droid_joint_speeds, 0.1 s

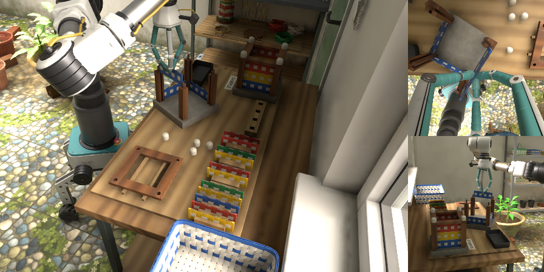R joints -67 88 105 124 -74 113 3, 332 -378 981, 2 1 -100, -85 -52 -2, 0, tips 0 -9 199, 4 3 199, -4 3 199. Torso joints 225. Base. Camera 247 -1252 1481, 17 73 -67, 98 -19 5

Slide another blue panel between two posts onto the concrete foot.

[-0.01, -0.01, 0.02, 0.03, 0.00, -0.02, 0.02, 0.95, 0.000, 0.000, 0.000, 0.000, 0.000, 0.000, 0.000, 0.000, 0.000, -0.010, 0.000, 0.000, 0.00]
